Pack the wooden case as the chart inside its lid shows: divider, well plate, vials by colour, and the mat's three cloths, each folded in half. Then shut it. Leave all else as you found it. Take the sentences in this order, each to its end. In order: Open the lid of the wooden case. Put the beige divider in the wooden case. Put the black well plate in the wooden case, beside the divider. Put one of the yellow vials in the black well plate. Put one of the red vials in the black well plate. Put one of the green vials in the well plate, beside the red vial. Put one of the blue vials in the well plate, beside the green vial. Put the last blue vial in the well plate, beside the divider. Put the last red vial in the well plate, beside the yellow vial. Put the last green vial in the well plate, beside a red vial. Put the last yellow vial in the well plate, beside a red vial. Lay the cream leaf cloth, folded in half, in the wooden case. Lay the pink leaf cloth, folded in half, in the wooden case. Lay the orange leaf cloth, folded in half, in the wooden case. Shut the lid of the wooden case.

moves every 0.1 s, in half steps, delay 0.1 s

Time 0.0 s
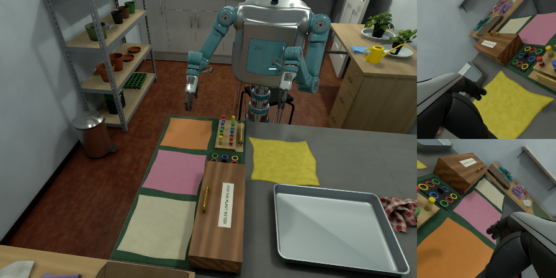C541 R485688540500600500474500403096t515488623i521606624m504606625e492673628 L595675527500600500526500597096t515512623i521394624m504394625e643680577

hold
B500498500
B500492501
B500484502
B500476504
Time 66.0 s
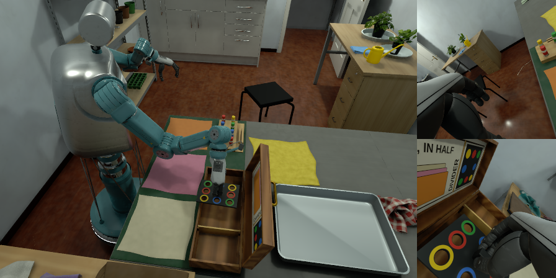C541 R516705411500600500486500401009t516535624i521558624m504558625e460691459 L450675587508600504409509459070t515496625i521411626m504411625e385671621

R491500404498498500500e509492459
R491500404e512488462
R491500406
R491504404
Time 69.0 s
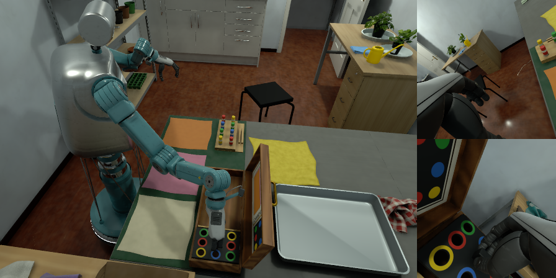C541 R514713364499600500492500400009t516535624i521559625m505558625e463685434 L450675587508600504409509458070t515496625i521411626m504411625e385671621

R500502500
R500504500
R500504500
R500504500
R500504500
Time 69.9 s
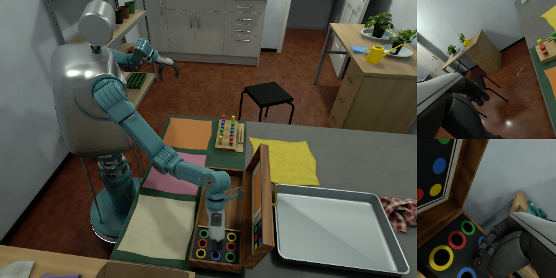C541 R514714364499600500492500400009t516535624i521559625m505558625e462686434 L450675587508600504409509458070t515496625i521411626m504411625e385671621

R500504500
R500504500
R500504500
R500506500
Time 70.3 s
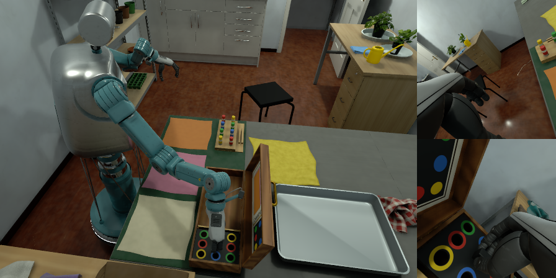C541 R514715364499600500492500400009t516535624i521559625m505558625e462686434 L450675587508600504409509458070t515496625i521411626m504411625e385671621

R500506502m500491495
R500506502
R500506500
R500506500
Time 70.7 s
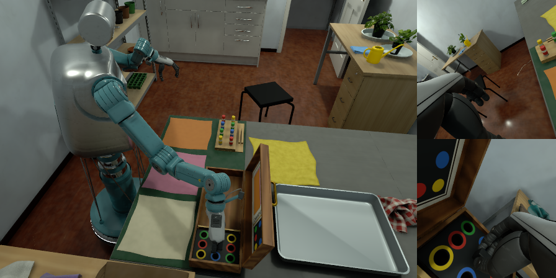C541 R514717364499600500492500400009t516535624i521559625m504558624e462686435 L450675587508600504409509458070t515496625i521411626m504411625e385671621

R500506500
R500504500
R500504500
R500504500
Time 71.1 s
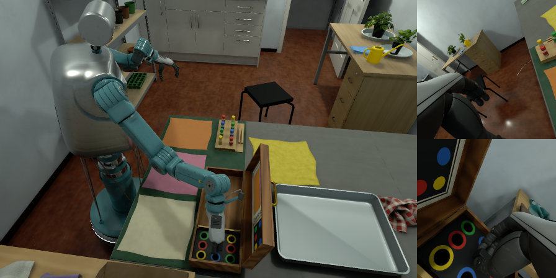C541 R514718364499600500492500400009t516535624i521559625m504558624e462686435 L450675587508600504409509458070t515496625i521411626m504411625e385671621

R500506500
hold
R500500500
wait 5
Rt500515495i499493498m500493497
Rt500506498i500497499m500497499
Rt500499500i500501500m500501500
Rt500499500
Rt500498500i500502500m500502500
Rt500498500i500502500m500502500
Rt500495500i500505500m500505500
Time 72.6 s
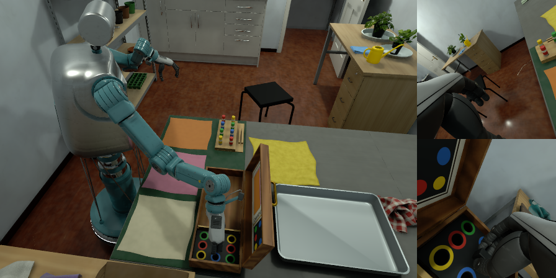C541 R514718364499600500492500400013t516532624i521561625m504560625e462686435 L450675587508600504409509458070t515496625i521411626m504411625e385671621

Rt500493500i500507500m500508500
hold
Ri500504500
hold
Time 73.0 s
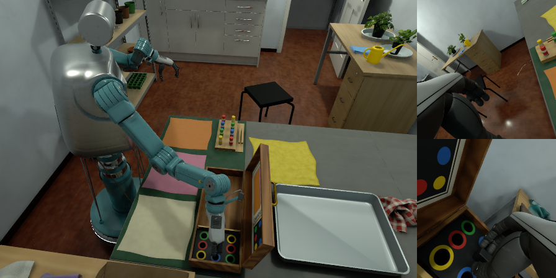C541 R514718364499600500492500400027t516526624i521568625m504568625e462686435 L450675587508600504409509458070t515496625i521411626m504411625e385671621

Rm500501501
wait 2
R498476500
R498450504500498500500
R495436525500490500500
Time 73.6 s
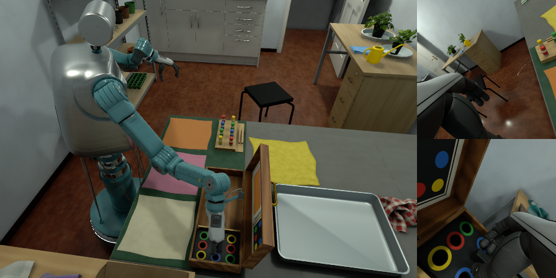C541 R514715364499600500492499400029t516525624i521569625m504569626e462686435 L450676587508600504409509458070t515496625i521411626m504411625e385671621

R490440551502482500500
R486456574502472500500
R490470588502466498500
R495484593500464500500
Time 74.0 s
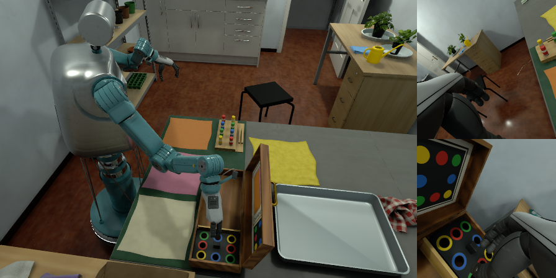C541 R512704376500600500508500400029t516525624i521569625m504569626e461689439 L450676587508600504409509458070t515496625i521411626m504411625e385671621

R499492597500464502500
R503496594502462502500
R505496594502462500500
R505496594502464500500e470516534
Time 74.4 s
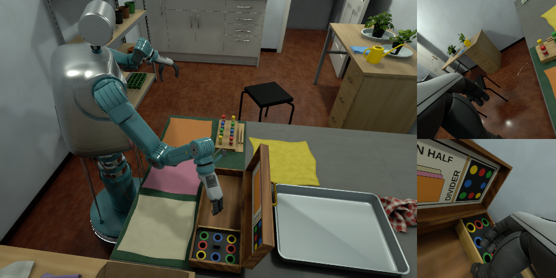C541 R512702396500600500534500406029t516525624i521569625m504569626e454694449 L450676587508600504409509458070t515496625i521411626m504411625e385671621

R504496592502464502500
R506496592502464500500
R506498592500464500500
R508498592500464500500
